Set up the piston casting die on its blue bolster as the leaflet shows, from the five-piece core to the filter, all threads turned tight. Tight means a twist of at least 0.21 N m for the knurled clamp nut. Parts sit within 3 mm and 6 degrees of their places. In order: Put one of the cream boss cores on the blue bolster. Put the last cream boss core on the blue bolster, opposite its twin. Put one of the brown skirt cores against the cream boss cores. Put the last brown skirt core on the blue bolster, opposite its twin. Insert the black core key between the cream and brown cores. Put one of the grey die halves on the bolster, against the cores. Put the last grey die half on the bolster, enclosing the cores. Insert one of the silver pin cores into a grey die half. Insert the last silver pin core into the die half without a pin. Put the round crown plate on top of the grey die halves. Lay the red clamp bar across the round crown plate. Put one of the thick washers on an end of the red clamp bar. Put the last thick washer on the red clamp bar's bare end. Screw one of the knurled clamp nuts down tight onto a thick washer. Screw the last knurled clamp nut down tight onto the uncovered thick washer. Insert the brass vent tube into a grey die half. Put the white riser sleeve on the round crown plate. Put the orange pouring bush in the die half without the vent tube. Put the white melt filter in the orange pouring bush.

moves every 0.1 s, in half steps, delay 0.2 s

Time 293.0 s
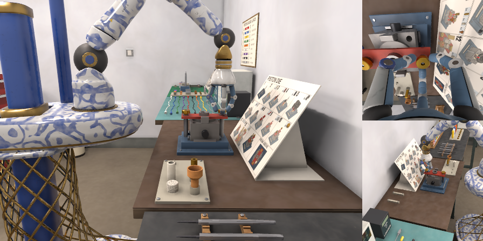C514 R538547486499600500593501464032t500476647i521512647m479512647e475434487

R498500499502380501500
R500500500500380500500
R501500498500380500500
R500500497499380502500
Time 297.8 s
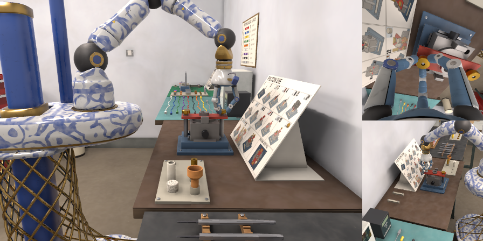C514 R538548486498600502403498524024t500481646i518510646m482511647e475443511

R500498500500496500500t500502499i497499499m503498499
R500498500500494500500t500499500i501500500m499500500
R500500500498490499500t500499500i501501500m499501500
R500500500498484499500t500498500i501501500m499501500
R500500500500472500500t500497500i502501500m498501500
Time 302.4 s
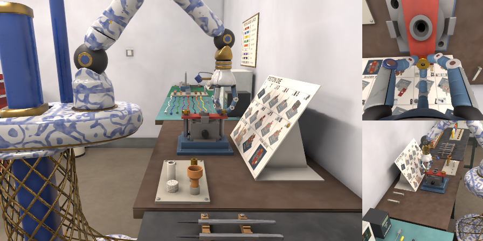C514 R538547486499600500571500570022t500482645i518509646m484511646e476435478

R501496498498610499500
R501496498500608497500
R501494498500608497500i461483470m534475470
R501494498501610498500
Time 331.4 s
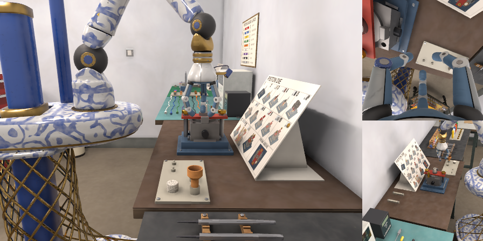C514 R516542442499600502476502403046t500469647i527516646m473516647e466428477

R484528388498532499500
R485526389498532499500
R485526389498532499500
R484526391498528499500
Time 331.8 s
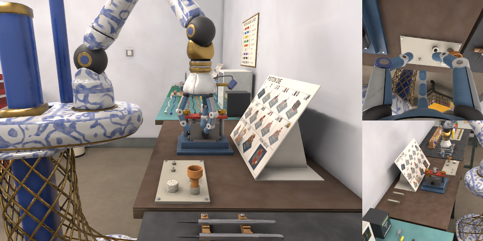C514 R513548419499600503454502411046t500469647i527516646m473516647e474434466

R485526402497520500500
R490528420497512500500
R495532451
R496534478498502499500
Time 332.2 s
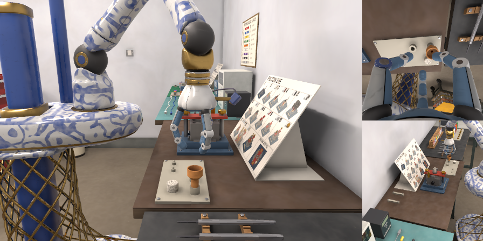C514 R510554398500600503440502420046t500469647i527516646m473516647e480443454

R498524496
hold
hold
hold
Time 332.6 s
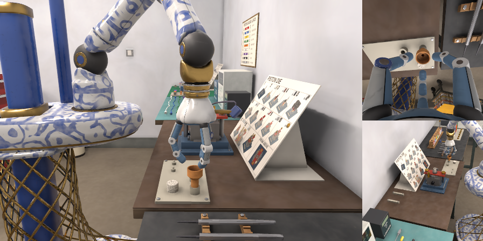C514 R510559395500600502439502421046t500469647i527516646m473516647e482446451

R498512499
R498526499
R498532499
R500530500
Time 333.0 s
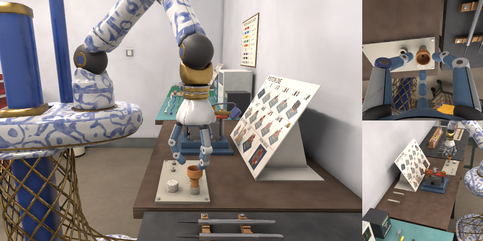C514 R510561395500600502439502421046t500469647i527516646m473516647e483447450

R500520500
hold
hold
hold
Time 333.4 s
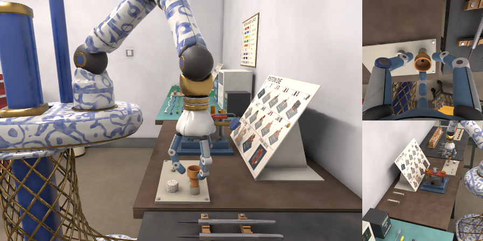C514 R510566395500600502439502421046t500469647i527516646m473516647e484449449

Rt500506500i496498500m505497500
hold
Rt500506500i496498500m505497500
Rt500506500i496498500m505497500
Rt500506500i496498500m502498500
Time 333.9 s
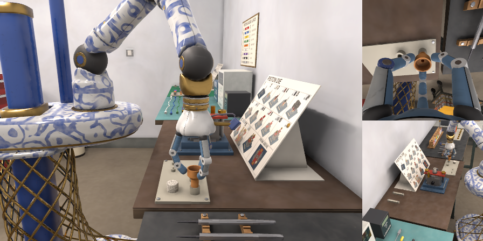C514 R510566395500600502439502421037t500474647i524514646m477513647e484449449

Rt500500499i499499500m500499499
Rt500504498i496497498m506496497
Rt500507496i492495496m511493495
Rt500508497m510494496
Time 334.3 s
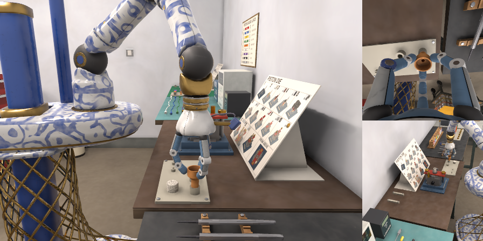C514 R510566395500600502439502421035t500476647i522513647m478513647e484449449

Rm509495497
hold
hold
R500488500
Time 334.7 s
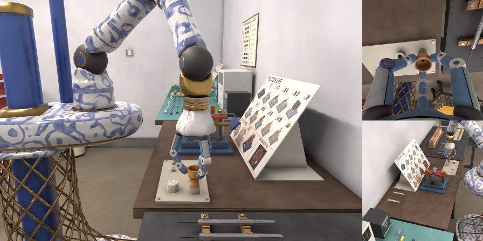C514 R510566395500600502439502421033t500477646i522513646m479513647e484449449

R500476500
R500462503
R501454508
R500450527500496500500
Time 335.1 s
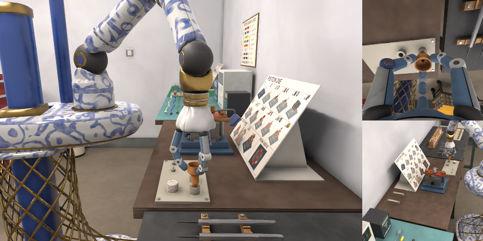C514 R510561395500600502439502420033t500477646i522513646m479513647e483447450

R502454549500490500500
R504464578502482501500
R504472596502474501500
R503474606500468500500t500508497i491495496m511494495
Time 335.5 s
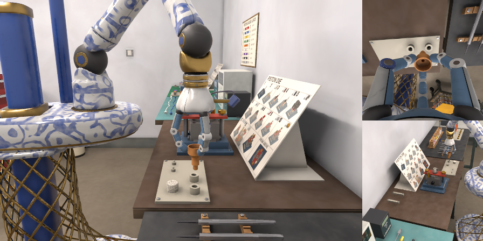C514 R510552405500600502445502416033t500477646i522513646m479513647e478439458

R503474606500466500500t500509497i490495496m512493495
R503474606502464501500i490494496
R503476606502464501500
R503476606500464500500
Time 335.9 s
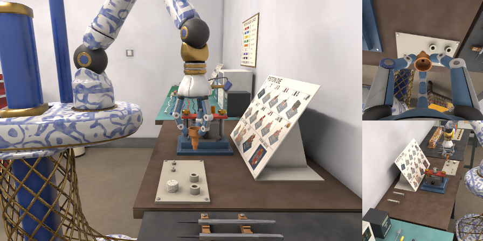C514 R511546427500600501467501405032t500477646i522513646m479513647e469430470

R503474606500466500500t500508498i491495497m510494496
R504474605502466501500t500507497i492496497m509494496
R504474605502466501500t500508497i491496497m510494496
R503474606502468501500i490495496m511493495
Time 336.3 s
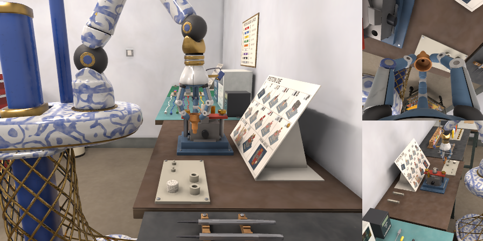C514 R511541449500600501493501400033t500477647i522513646m479513647e459424479

R504476602500472500500t500506497i493496497m509495496
R503484588500480500500t500507497i491495497m510494496
R502494568502488501500t500506498i493496498m509495497
R501510541i492496497
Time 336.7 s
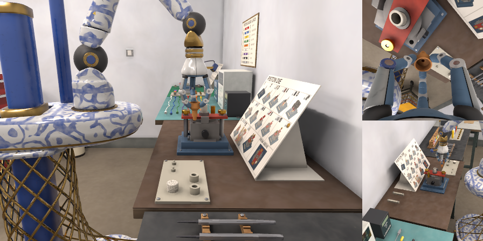C514 R512537470500600500513499401033t500477646i522513646m479513647e452421483

R501524520
R500520506
hold
hold
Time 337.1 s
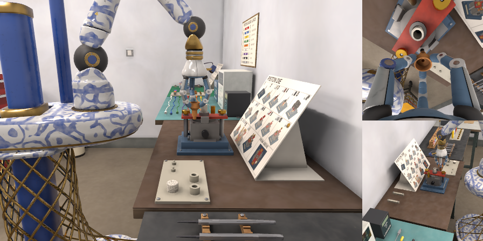C514 R512540476500600500515500401033t500477647i522513646m479513647e454422485

hold
R500500500
R500504500
R500506500
R500510500
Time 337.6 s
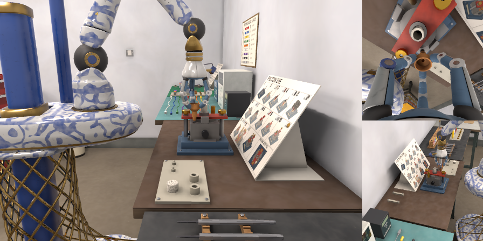C514 R512540476500600501515501401033t500477647i522513646m479513647e454422485

R500510500
R500510500
R500510500
R500512500
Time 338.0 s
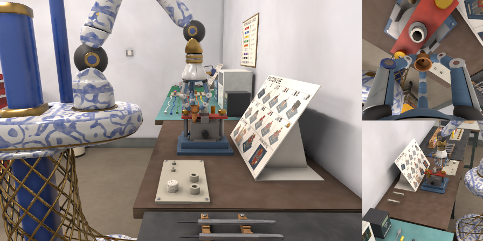C514 R512542476500600501515501401033t500477647i522513646m479513647e455423486

R500512500
R500510500
R500510500
hold
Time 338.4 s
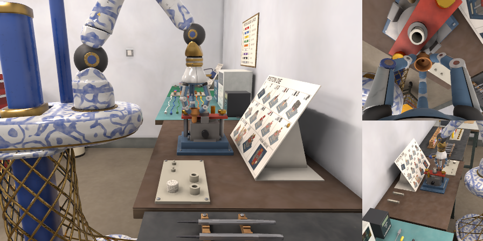C514 R512545476500600501515501401033t500477647i522513646m479513647e457424486

hold
Rm509494496
hold
Rt500505498i494498498m507496497
Rt500502499i498499499m502499499
Rt500499500i501500500m500501500
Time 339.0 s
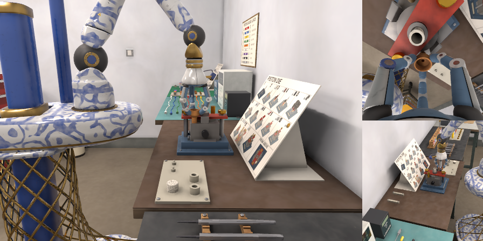C514 R512546476500600501515501401033t500476647i522513646m479513647e458424486

Rt500499500i501500500m499501500
Rt500498500i502501500m499501500
Rt500498500i502501500m498501500
Rt500494500i505503500m495503500
Ri503502500m496502500
hold
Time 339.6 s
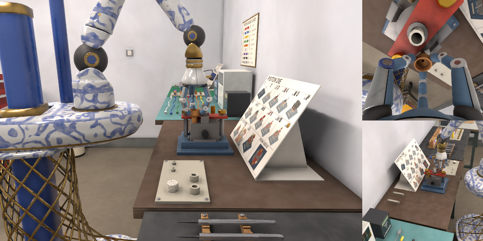C514 R512546476500600501515501401039t500474647i524514646m476514647e458424486

hold
hold
hold
R500484500t500502499i499499500m501499499
R498464499t500505499i496497499m506496498
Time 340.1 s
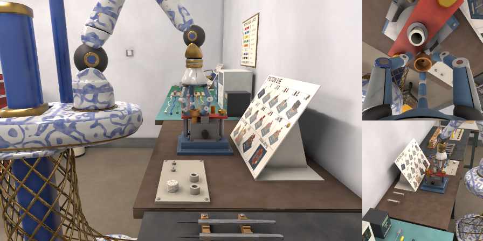C514 R512546476500600501515501401046t500469647i527516646m473516647e458424486

R497446492t500502500i499499500m503498500
R496442483500502500500t500501500i499499500m502499500
R493462462500506500500t500504499i494497499m505497499
R489490443499512502500t500501500i499500500m501499500
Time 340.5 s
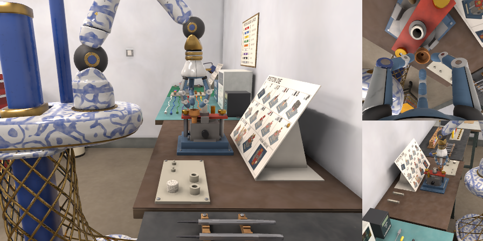C514 R511536474500600501514501401040t500472646i525514646m476514646e450421484

R485516423499520502500t500503499i496498498m505497498
R482532410500528500500t500499501i501501501m498501501
R481540404500530500500
R481542404500532500500
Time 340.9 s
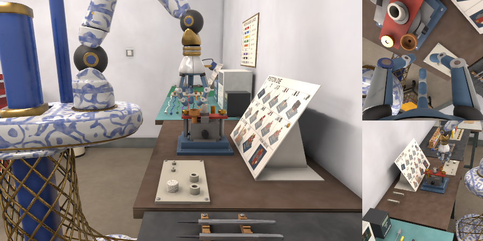C514 R508538459500600501501501400033t500474646i522513645m480512645e452421480

R481542404499534502500
R479542402499534502500
R479542402500532500500
R479540402498532499500
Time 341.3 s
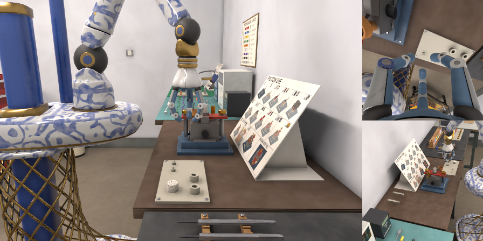C514 R504547439499600502476502403037t500473647i523514647m477513647e462426474

R479540402498534499500
R481540404500534500500
R479542402500532500500
R479542405498528499500
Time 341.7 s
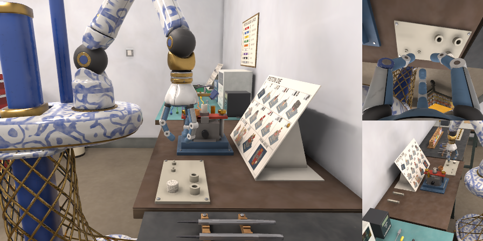C514 R500556419500600503453502412037t500473647i523514647m477513647e472433463

R481540415498520499500
R485538432498512499500
R491538458
R496534480497502500500
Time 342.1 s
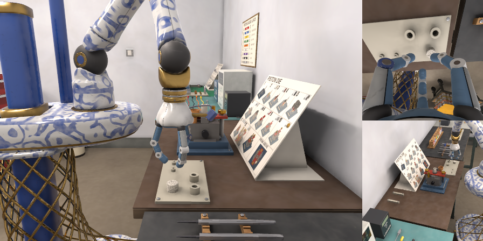C514 R497564401500600503440503420037t500473647i523514647m477513647e478442450

R500520494
R500508500
hold
hold
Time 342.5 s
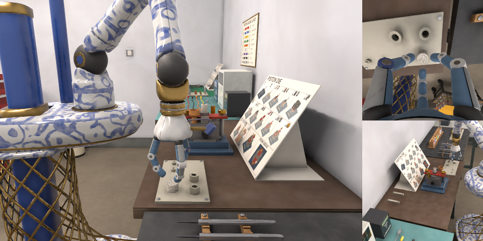C514 R496569398500600502439502421037t500473647i523514647m477513647e480445447

R500510500
R500522500
R500528500
R499528502
